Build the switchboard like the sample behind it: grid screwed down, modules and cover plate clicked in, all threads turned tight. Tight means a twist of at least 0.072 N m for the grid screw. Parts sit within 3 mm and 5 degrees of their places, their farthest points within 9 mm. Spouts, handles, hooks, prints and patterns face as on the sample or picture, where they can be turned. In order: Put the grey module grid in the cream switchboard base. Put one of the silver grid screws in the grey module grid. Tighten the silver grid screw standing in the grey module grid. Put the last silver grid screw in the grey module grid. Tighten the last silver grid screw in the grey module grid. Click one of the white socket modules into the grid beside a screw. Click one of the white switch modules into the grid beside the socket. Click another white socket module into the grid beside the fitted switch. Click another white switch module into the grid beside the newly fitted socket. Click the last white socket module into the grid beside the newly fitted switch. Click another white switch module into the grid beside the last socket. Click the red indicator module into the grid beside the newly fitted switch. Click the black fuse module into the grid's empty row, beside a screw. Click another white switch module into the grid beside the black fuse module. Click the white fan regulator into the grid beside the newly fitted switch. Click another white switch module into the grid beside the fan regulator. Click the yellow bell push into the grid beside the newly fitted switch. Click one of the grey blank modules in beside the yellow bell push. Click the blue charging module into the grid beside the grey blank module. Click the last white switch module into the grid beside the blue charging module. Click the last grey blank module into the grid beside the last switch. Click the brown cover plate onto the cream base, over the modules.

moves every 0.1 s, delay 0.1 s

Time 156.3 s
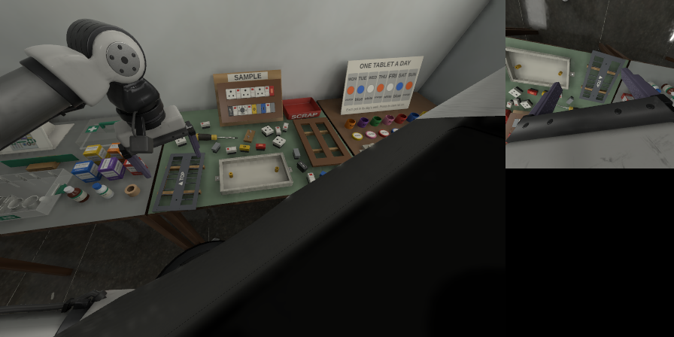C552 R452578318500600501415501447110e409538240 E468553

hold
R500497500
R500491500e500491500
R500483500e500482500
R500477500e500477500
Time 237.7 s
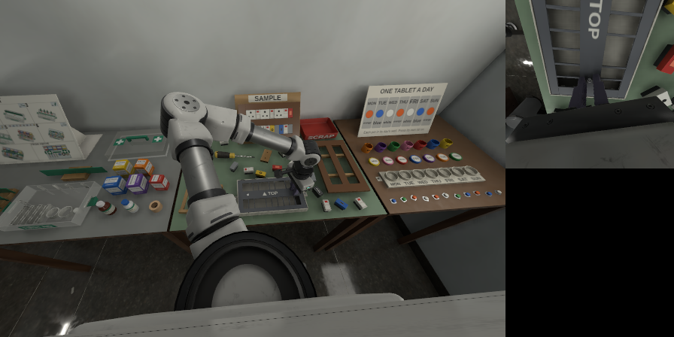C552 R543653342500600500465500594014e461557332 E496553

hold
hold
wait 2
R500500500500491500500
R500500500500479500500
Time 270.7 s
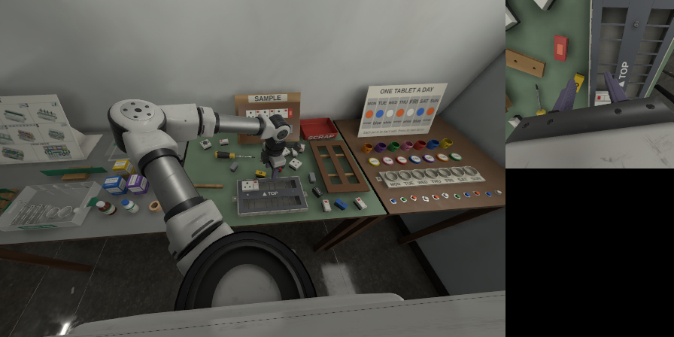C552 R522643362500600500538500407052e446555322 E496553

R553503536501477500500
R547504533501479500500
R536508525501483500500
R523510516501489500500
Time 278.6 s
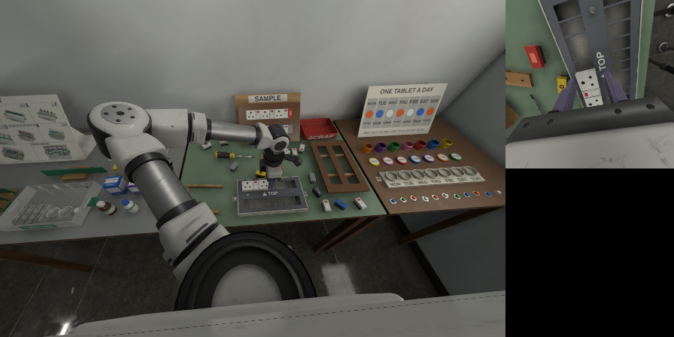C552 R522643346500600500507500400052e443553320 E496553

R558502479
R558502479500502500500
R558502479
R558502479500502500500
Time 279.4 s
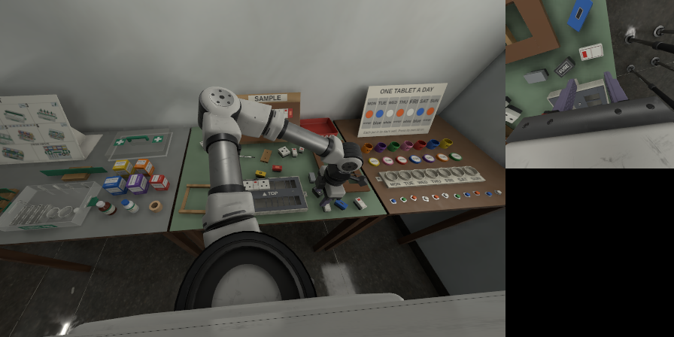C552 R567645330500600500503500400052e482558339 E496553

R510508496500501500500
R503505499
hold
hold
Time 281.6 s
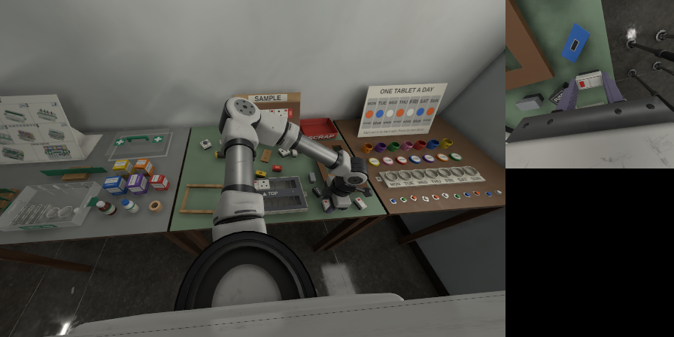C552 R574656328500600500501500400044e491565341 E496553

R500486500500500500490
R498473501
R494464502
R482469508500499500500
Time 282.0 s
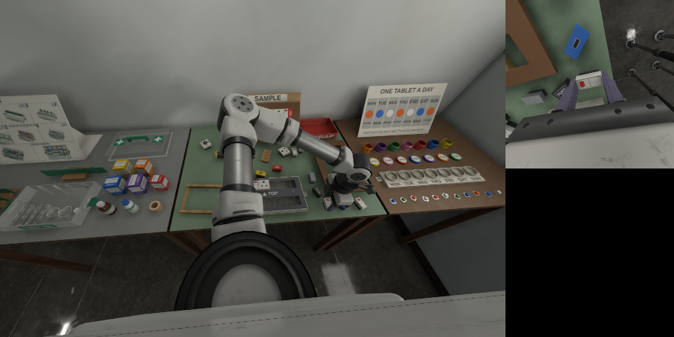C552 R574648328500600500501500400044e488559340 E496553

R468481514
R454492520499498500500
R445498523500498500500
R440500525500498500500
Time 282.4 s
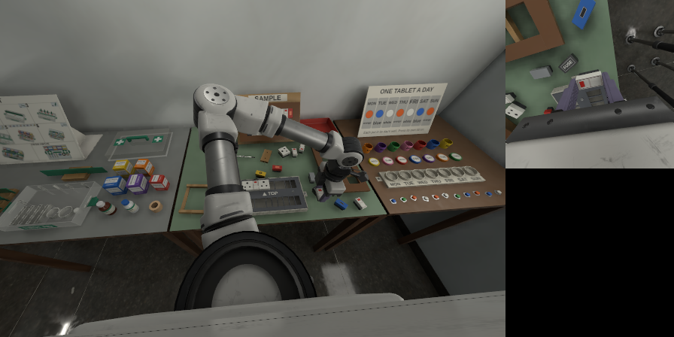C552 R558640335501600500504500400044e468554335 E496553

R439500526500498501500
R441501525500497501500
R445502524
R456505519500498500500
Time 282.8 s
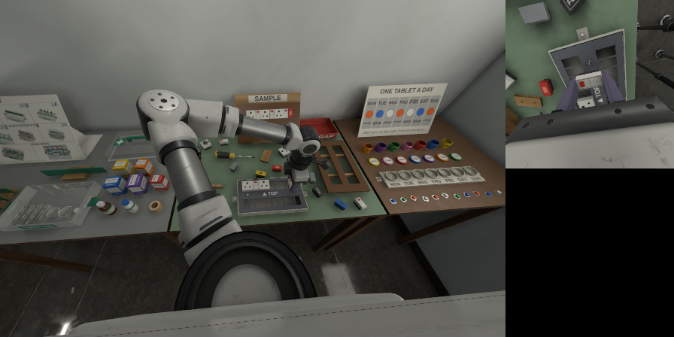C552 R532641345500600500507500400044e447553323 E496553

R469508513
R483509507
R494507503
R499503501
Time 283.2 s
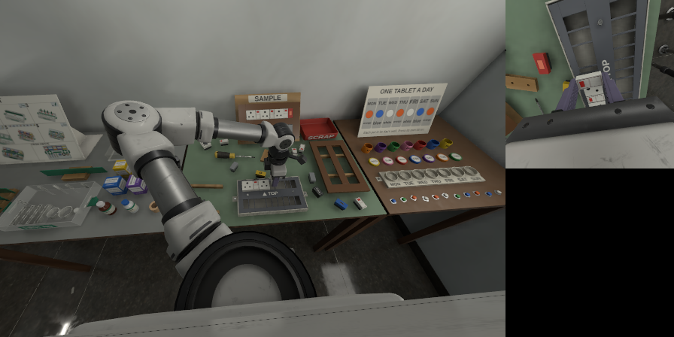C552 R520644350500600500508500400044e441554319 E496553

hold
hold
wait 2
R500503500
R500507499
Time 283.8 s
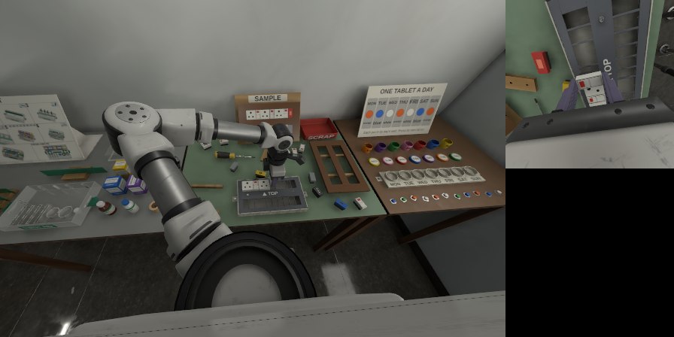C552 R520644350500600500508500400044e441554319 E496553

R500512499
R500515500
R500516500
R500516500
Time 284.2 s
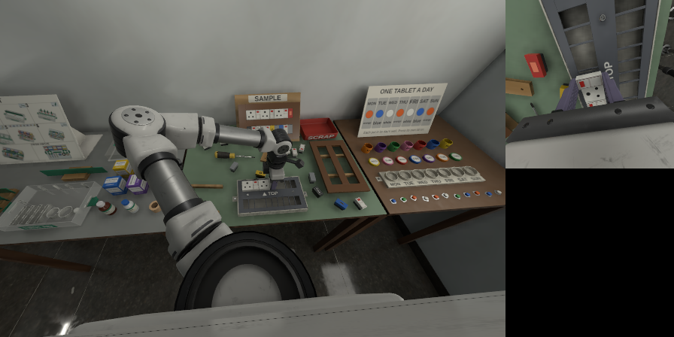C552 R520650350500600500508500400044e442557320 E496553

R500516499
R500516500
R500516500
R500512500
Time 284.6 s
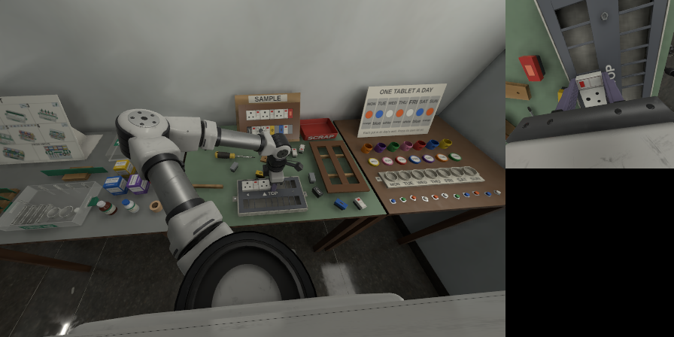C552 R521653351500600501508501400044e442560322 E496553

R500507500
R500502500
R500499500
R500498500
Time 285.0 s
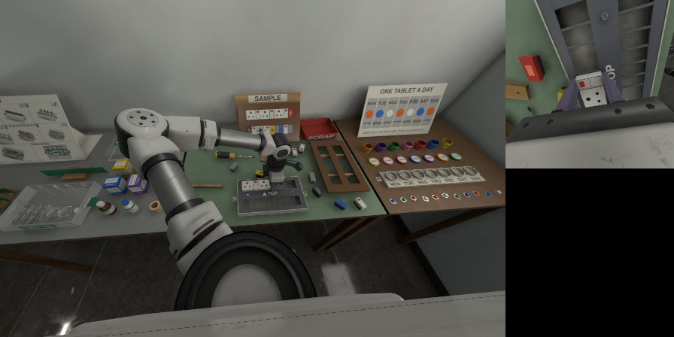C552 R520653350500600501508501400044e442559321 E496553

hold
hold
R500500500500500500500
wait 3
R500500500500500500510
R500500500500500500508
hold
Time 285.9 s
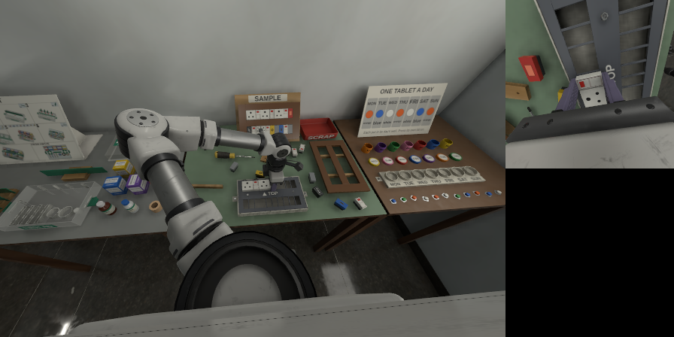C552 R520653350500600500508500400044e442559321 E496553

hold
R500497500
R500490500
R500483500499499500500
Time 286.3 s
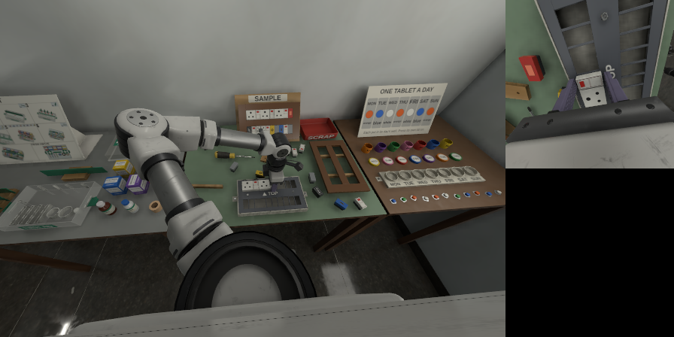C552 R520652350500600500508500400052e442559321 E496553

R501476502499498500500
R502477508500492500500
R506487517501481500500
R511497528500469501500
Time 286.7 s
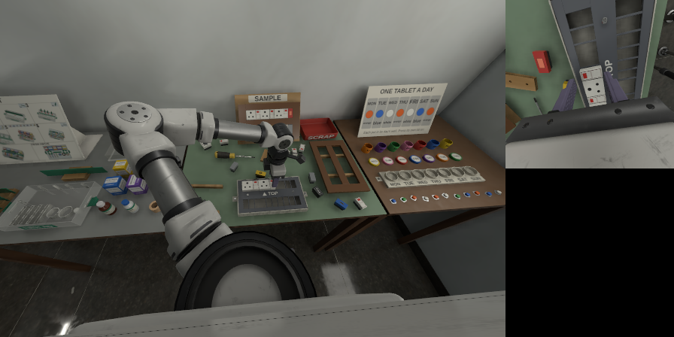C552 R521643352500600500514500401052e442554319 E496553

R515502538500458501500
R517503544500451500500
R517502547501448500500
R517502547501448500500
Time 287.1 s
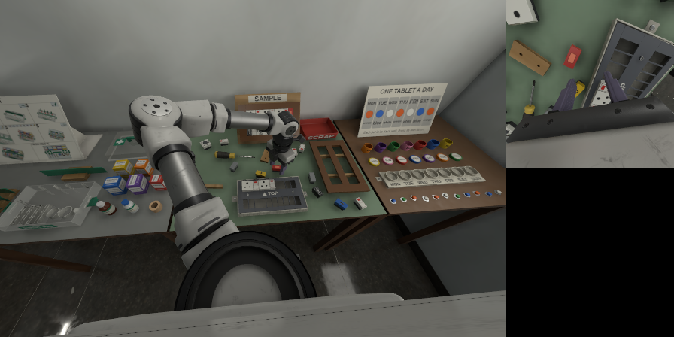C552 R527643367500600499566499425052e451555326 E496553

R517502547501448500500
R517502547501449501500
R517502546501450501500
R516504541502454500500
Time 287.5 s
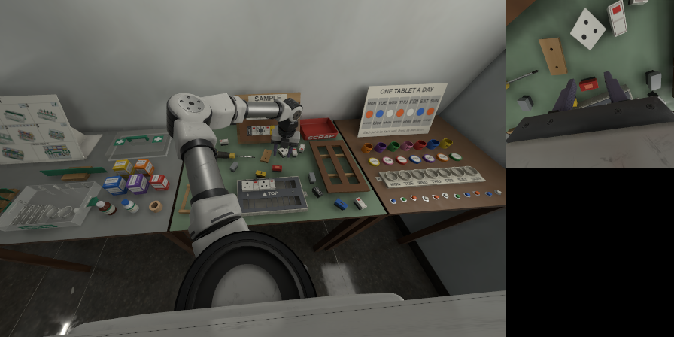C552 R534644387500600499600500493052e465559334 E496553

R512507532502464500500
R507510521501476500500
R503509511501488500500
R501506504
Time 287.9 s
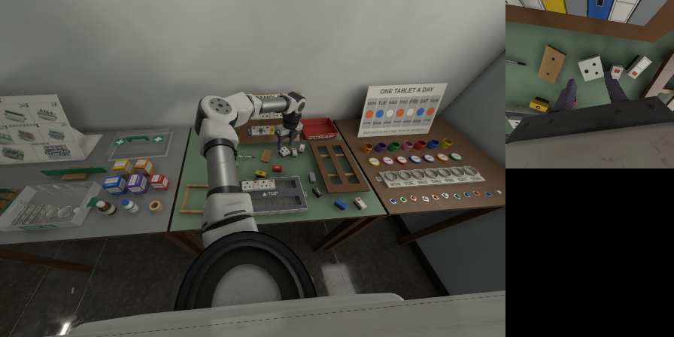C552 R539647401500600500589500545052e478563339 E496553

hold
hold
hold
hold
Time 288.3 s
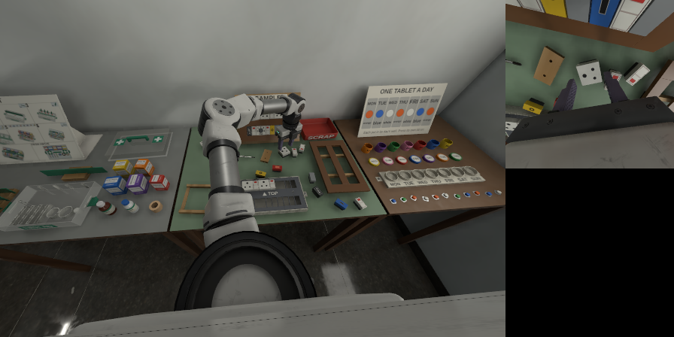C552 R539648402500600501588500548052e478564339 E496553

hold
R500505500
R500511500
R501517499499501500500
R501519500
R500514500
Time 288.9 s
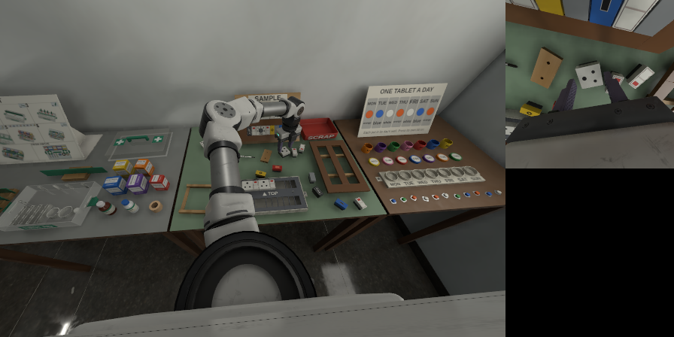C552 R539653402500600500588500547052e480568340 E496553

R500506500501500500460
R500501500501500500460
R499500500500500500460
R499500500500500500460
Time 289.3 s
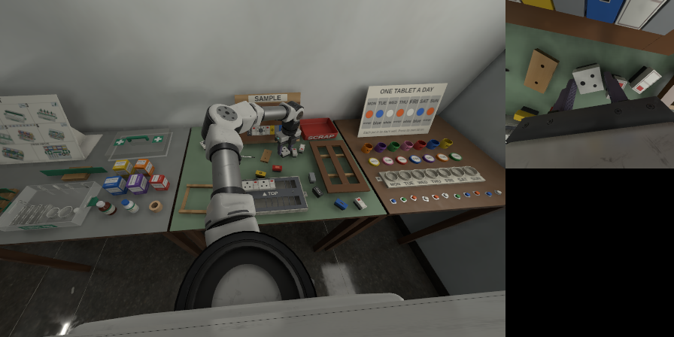C552 R540656402500600500588500547048e480569340 E496553

R500499500500500500490
R500494500500500500490
R500486500500500500490
R500473499500501500500
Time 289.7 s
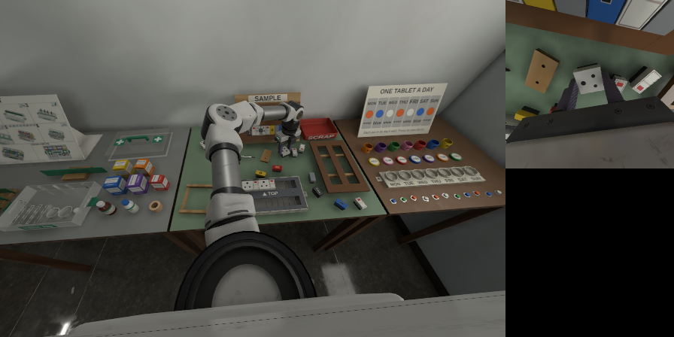C552 R539654402500600500588500547044e479567340 E496553

R500464496500505500500
R497469486499515500500
R494481475499527500500
R493492465499539500500
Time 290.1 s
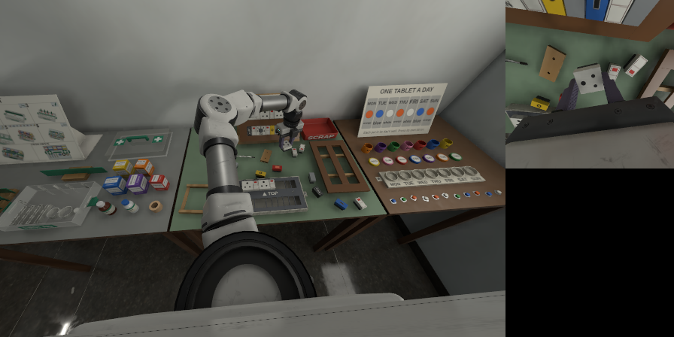C552 R539643399500600500593500538044e476561338 E496553

R491497458499547500500
R491500454499551500500
R490500454499552500500
R491500454499552500500
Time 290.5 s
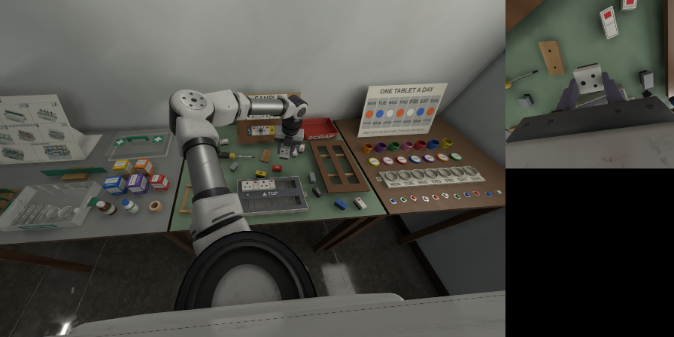C552 R535640382500600500596500473044e464556333 E496553

R491500454499552500500
R491501455499551500500
R491502457499548500500
R493505466499538500500
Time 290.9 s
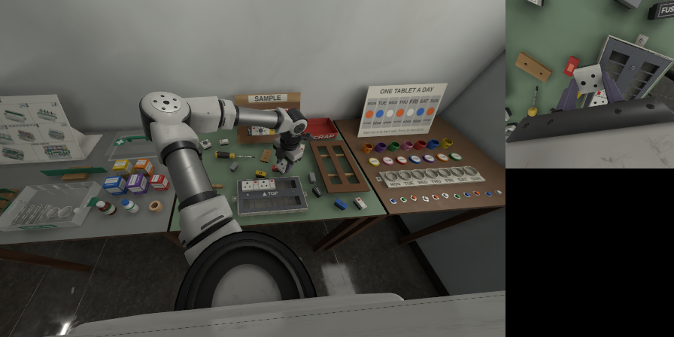C552 R531641360500600501542501409044e451554326 E496553

R495508476499527500500
R498509487499515500500
R499507496
hold
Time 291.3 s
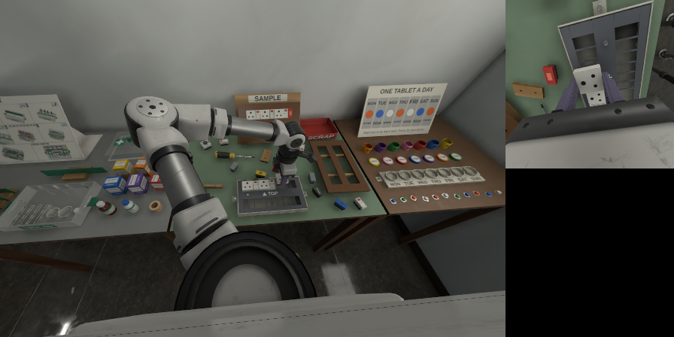C552 R529643351500600501509501400044e448555324 E496553

R500501500
R500500500500500500500
hold
hold
R500503500
